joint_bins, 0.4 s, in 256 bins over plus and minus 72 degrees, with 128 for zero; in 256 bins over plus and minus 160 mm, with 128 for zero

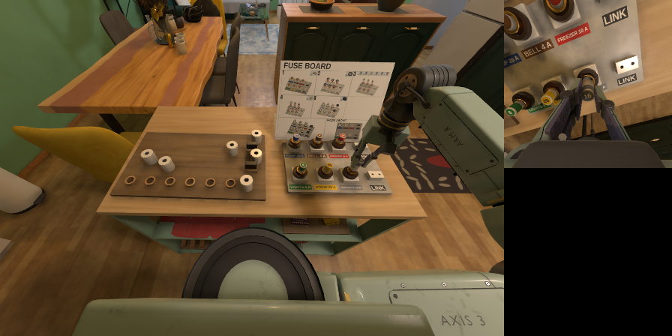R joints 96 99 -79 102 -78 99 -152, 578 -341 115, 0 0 -100, -34 -94 0, 20. Torso joints 597. Base. Head 1 53. Camera 230 1 537, 60 1 -80, 1 -100 0

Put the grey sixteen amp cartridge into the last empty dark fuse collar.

128 127 126 129 126 127 128 32 128 128 128 128 128 128
